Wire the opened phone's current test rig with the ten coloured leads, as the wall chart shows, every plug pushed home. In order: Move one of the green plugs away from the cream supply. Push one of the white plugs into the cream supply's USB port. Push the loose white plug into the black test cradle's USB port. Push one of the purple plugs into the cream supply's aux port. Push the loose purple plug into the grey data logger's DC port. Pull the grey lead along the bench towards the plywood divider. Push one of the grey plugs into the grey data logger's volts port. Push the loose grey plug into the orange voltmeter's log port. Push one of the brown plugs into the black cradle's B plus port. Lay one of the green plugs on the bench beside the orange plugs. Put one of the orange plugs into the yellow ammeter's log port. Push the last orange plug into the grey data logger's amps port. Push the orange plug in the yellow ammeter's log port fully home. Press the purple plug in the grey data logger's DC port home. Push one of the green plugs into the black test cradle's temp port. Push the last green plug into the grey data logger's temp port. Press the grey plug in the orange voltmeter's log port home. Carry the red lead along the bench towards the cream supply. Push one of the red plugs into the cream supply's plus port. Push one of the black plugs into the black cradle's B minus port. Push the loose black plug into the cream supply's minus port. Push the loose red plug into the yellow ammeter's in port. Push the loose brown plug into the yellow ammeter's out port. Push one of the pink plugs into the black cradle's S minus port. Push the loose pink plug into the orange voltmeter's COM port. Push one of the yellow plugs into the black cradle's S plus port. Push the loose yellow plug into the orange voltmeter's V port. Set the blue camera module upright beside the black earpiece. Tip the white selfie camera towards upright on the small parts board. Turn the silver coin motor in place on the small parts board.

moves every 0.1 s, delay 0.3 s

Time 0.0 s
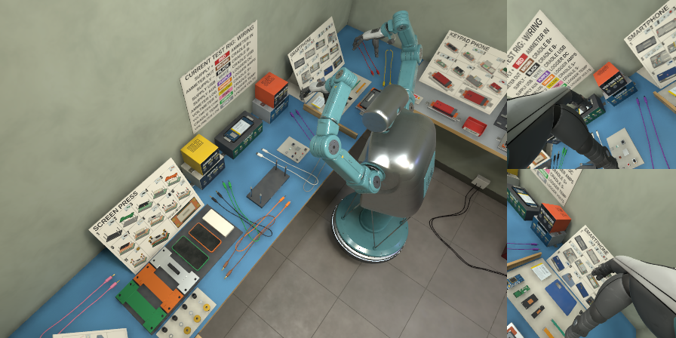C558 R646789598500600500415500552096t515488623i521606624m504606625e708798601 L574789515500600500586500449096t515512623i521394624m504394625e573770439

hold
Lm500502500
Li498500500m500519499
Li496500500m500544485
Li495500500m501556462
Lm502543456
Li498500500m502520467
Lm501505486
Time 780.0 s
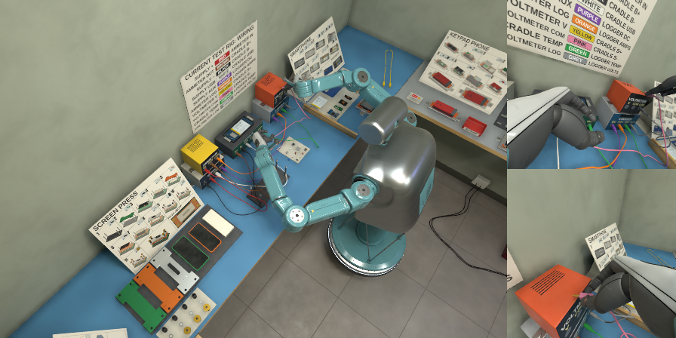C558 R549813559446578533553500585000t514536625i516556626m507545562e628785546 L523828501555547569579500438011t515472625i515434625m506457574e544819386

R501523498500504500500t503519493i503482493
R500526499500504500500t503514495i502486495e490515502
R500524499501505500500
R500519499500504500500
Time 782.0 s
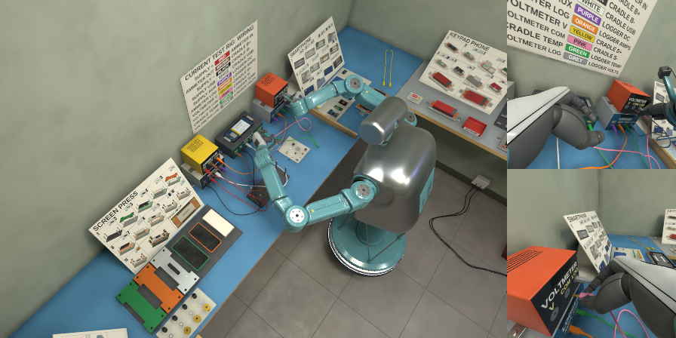C558 R550833558451574547570501571000t514535625i516556626m507545562e620798545 L522829501555547570579500438011t515472625i515434625m506457574e544819386

R499501500502501502500
hold
hold
hold
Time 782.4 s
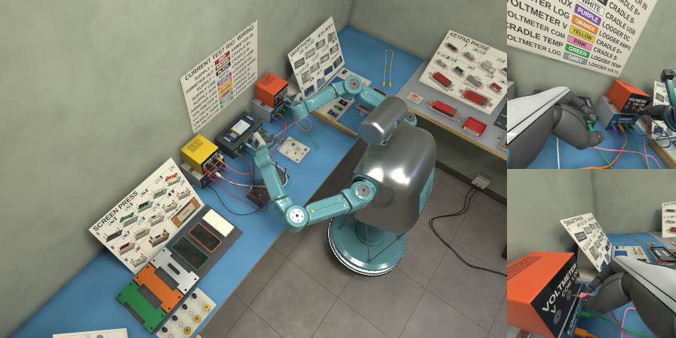C558 R549833559448567553572501570000t514535625i516556626m507545562e620800545 L522828501555547570579500438011t515472625i515434625m506457574e544819386

R500499501
R499499502
R498499503
R498500502
R497500502
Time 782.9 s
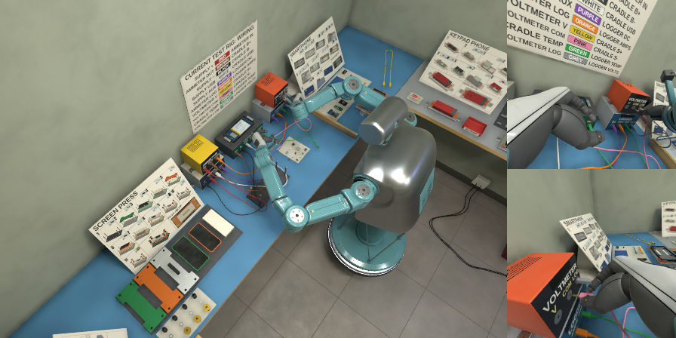C558 R549833559448567553572501570000t514535625i516556626m507545562e620800545 L522828501555547569579500438011t515472625i515434625m506457574e544819386

R497500502
R497500502
R498500502
R499500502
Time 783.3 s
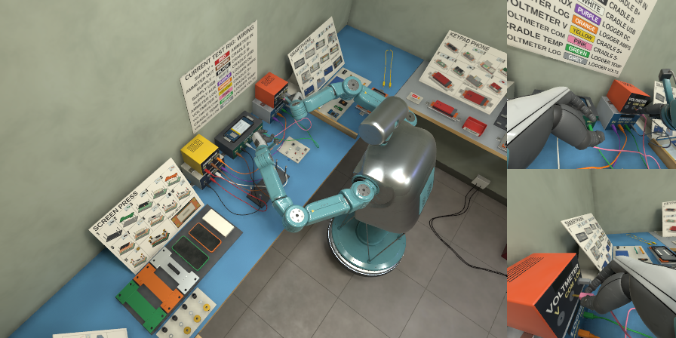C558 R548833560448567553572501570000t514535625i516556626m507545562e619800544 L522828501555547569579500438011t515472625i515434625m506457574e544819386

R499500501
hold
hold
R500502500
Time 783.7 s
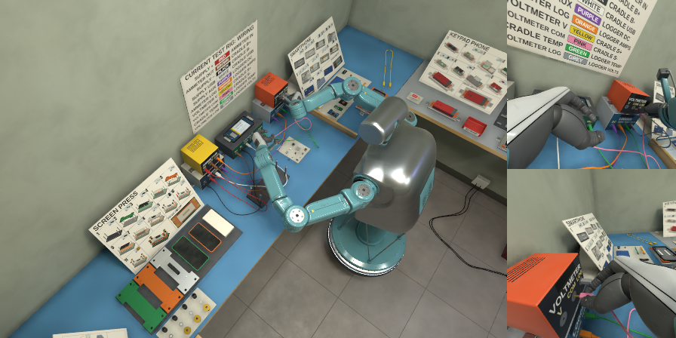C558 R547833561448567553572501570000t514536625i516556626m507545562e619800544 L522828501555547569579500438011t515472625i515434625m506457574e544819386

Rt504515495i503484493e499505502
R499502500t504514496i503485494
R499502500
R499501501t503516495i502484494e499504501
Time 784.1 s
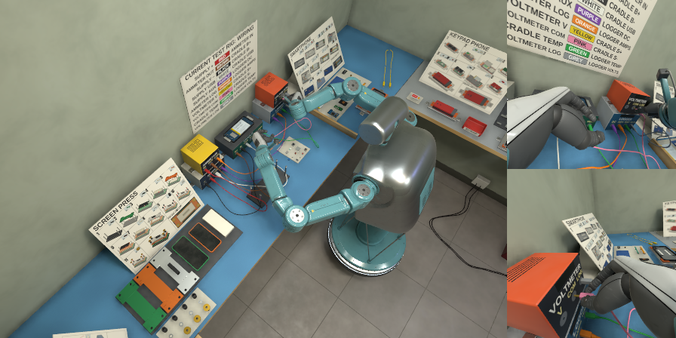C558 R547833560448567553572501570000t514535625i516555626m507545562e619801544 L522829501555547569579500438011t515472625i515434625m506457574e544819386

R498501502t503519494i502482493
R497501503t503522492i503479491
Rt505524491i505477489
R498501502t505526489i505474487
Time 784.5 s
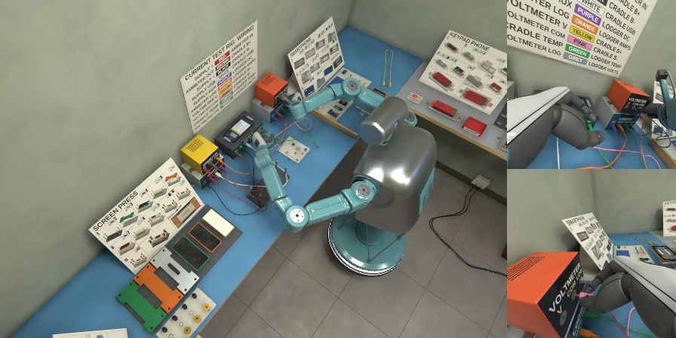C558 R547833561448567553572501570000t514535625i516556626m507545562e619802545 L522828501555547569579500438011t515472625i515434625m506457574e544819386

Rt506528488i504471485
hold
hold
R499501500
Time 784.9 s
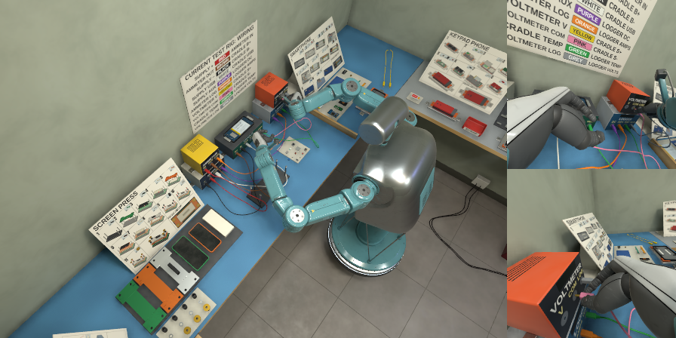C558 R547833561448567553572501570000t513536625i516555626m507545562e619803544 L522828501555547570579500438011t515472625i515434625m506457574e544819386

R499501499
R499501499
R499501499
R498501500
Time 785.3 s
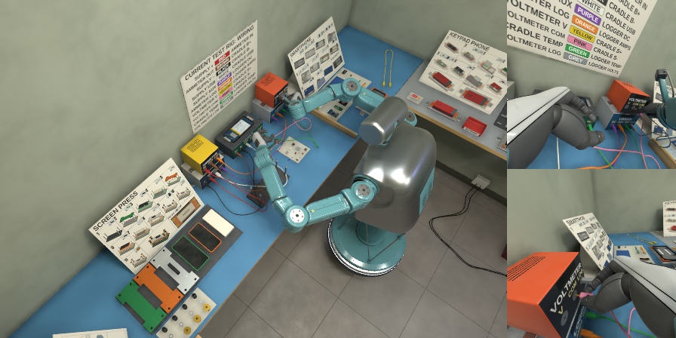C558 R547833561448567553572501570000t514536625i516555626m507545562e619803544 L522828501555547569579500438011t515472625i515434625m506457574e544819386

hold
R497501501
R496501502
R496501503
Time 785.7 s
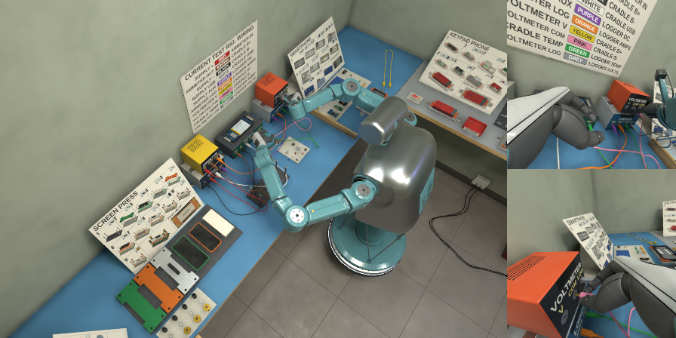C558 R547833560448567553572501569000t514536625i516555626m507545562e618803544 L523828501555547569579500438011t515472625i515434625m506457574e544819386

R496501503
hold
hold
hold
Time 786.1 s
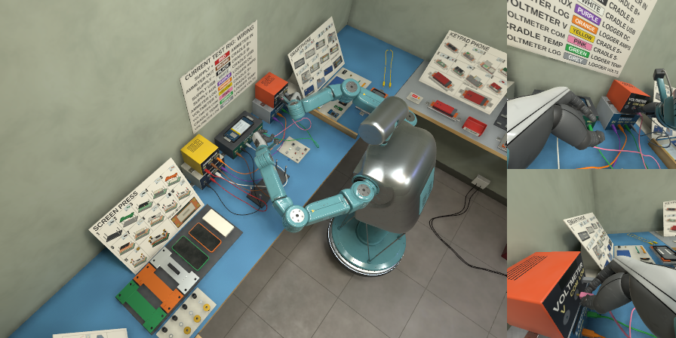C558 R546833561448567553572501569000t514536625i516555626m507545562e618803544 L523828501555547569579500438011t515472625i515434625m506457574e544819386

R496501502
R495502503
R494502504
R493502505
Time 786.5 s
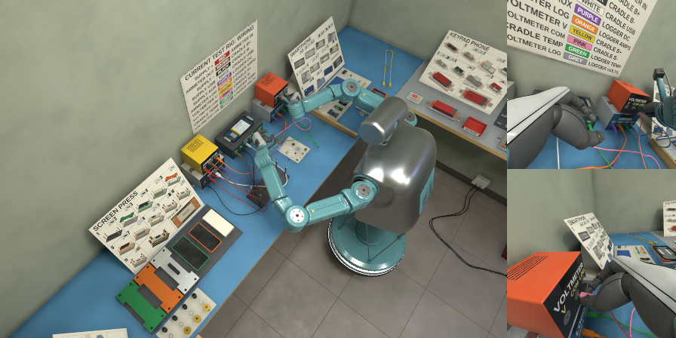C558 R546833561448567553572501569000t514536625i516555626m507545562e618803543 L523828501555547569579500438011t515472625i515434625m506457574e544819386

R492503505
R492503506
Rt509527489i506472486
hold
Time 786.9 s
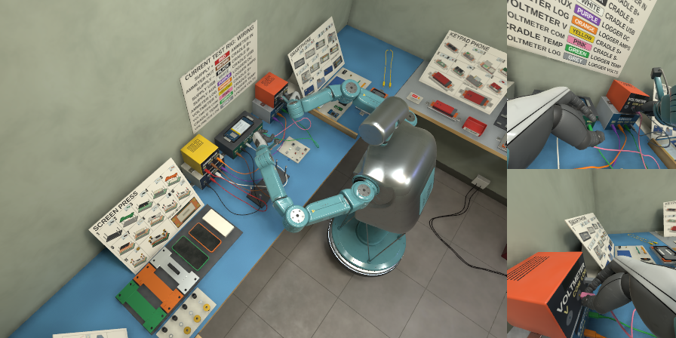C558 R545833562448567553572501569000t512537624i516556626m507545562e617803542 L523828501554547570579500438011t515472625i515434625m506457574e544819386

R495503502
hold
hold
R499503500t507521492i504478490 L501498493496500502500
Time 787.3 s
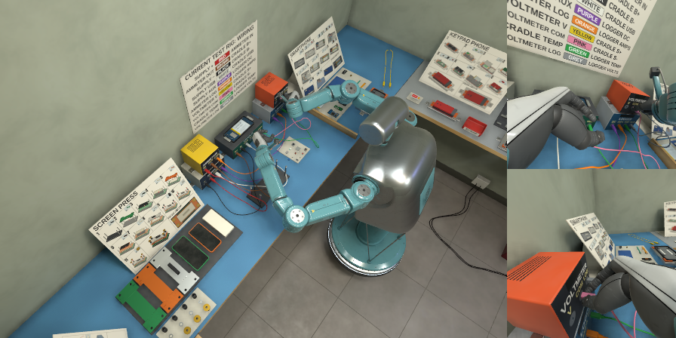C558 R544833562448567553572501569000t512537624i516556626m507545562e617803542 L523828501555547570579500438011t515472625i515434625m506457574e544819386

R502502499t502507498i501492497 L505495483491499505500
R502502499t499500500i500501500 L511489469485498510500
R502501499500500500500t499499500i499501500 L515485458480498514500
R504497496t499498500i499502500 L518482450476497517500
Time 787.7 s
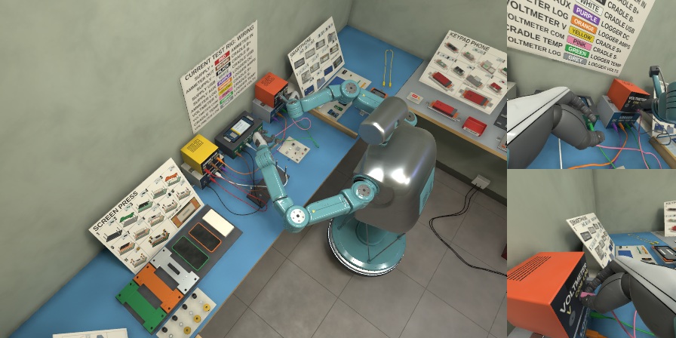C558 R544833562448567553572501570000t513536625i517556626m507545562e618803543 L523828497552553567579499439011t515472625i515434625m506457574e545817384

R508492493t500498499 L519482446473497518500
R516485488498499498500t500495499i499505499m500500502e509482505 L520481443472497519500
R523482486496497495500t501493500i499508499m500497504e514471506 L520481444472497519500
R529483487493494492500t502495500i500506499m500500505e521467510 L520483448474497517500e505491496
